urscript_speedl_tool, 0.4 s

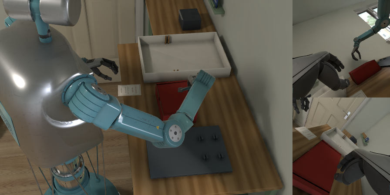R 211 1114 1062, 0 100 4, -1 -4 100, 16, tips 15 31 124, 21 63 125, 4 63 125. L -149 1148 1218, 80 54 -28, -57 82 -4, 36, tips 15 -21 124, 21 -72 125, 4 -72 125. Base. Camera 2049, 1 73 68, 100 -1 0

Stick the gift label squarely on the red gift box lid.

speedl(in_tool([0.000, 0.000, 0.000, 0.00, 0.00, 0.00]), a=5) # right
rq_move(211) # right
set_thumb([0.000, 0.000, 0.000]) # right
set_index([0.000, 0.000, 0.000]) # right
set_middle([0.000, 0.000, 0.000]) # right
speedl(in_tool([-0.042, 0.124, 0.099, 0.00, 0.02, 0.01]), a=5) # left
rq_move(160) # left
set_thumb([0.000, 0.000, 0.000]) # left
set_index([0.000, 0.000, 0.000]) # left
set_middle([0.000, 0.000, 0.000]) # left
set_base([0.000, 0.000, 0.000])
